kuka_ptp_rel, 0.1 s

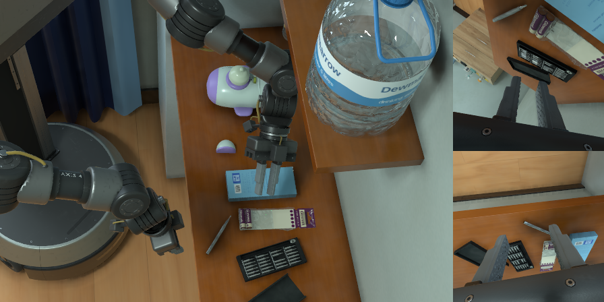R joints 99 16 -122 74 -45 16 101, 656 -123 136, 15 28 -95, -81 58 5, 54. L joints 86 -13 124 43 68 -30 -159, 740 104 118, 40 -68 -62, 61 70 -37, 22. Torso joints 886. Camera 1043 -600 1691, -24 41 -88, 79 61 7

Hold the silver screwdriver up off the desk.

R: PTP_REL {A1 -1.85, A2 -2.61, A3 -1.49, A4 -4.82, A5 3.65, A6 2.87, A7 -5.78}
L: PTP_REL {A1 -2.13, A2 1.43, A3 -2.56, A4 -6.18, A5 -2.36, A6 -2.62, A7 1.95}
